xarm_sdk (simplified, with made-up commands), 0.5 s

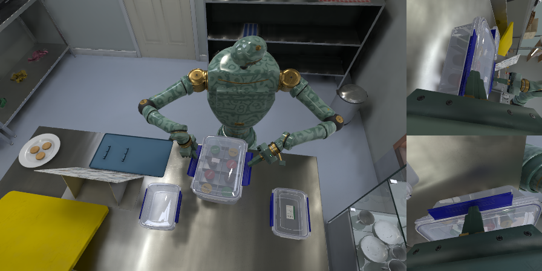R 452 -241 141, 5 26 -97, -99 14 -1, 0. L 490 44 149, 37 -80 -47, -9 -54 84, 0. Base. Camera 1055 -81 1204, -57 -10 -82, -7 100 -7
right.set_servo_cartesian([451.7, -240.9, 141.0, -179.3, 15.1, -98.0])
right.set_gripper_position(0)
left.set_servo_cartesian([489.8, 43.7, 149.0, 119.5, -15.6, 16.3])
left.set_gripper_position(0)
base.move(0.0, 0.0, 0.0)

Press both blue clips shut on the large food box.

right.set_servo_cartesian([450.3, -255.0, 111.9, -179.3, 15.2, -98.0])
left.set_servo_cartesian([495.1, 45.2, 120.6, 119.5, -15.6, 16.4])
left.set_gripper_position(2)
base.move(0.0, 0.2, 0.0)
